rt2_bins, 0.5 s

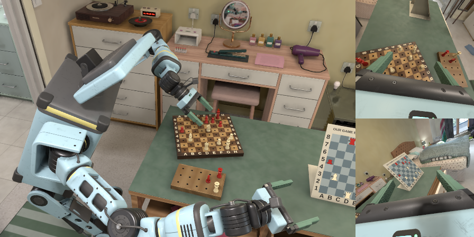R 786 -453 1169, 93 35 -8, 34 -93 -15, 110. L 562 50 1089, 74 -35 -58, -42 -91 0, 110. Base. Camera 431 -981 1848, 1 80 -60, 100 0 2

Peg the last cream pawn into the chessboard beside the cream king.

0 128 128 128 128 128 128 0 92 141 135 128 128 128 1 128 128 128
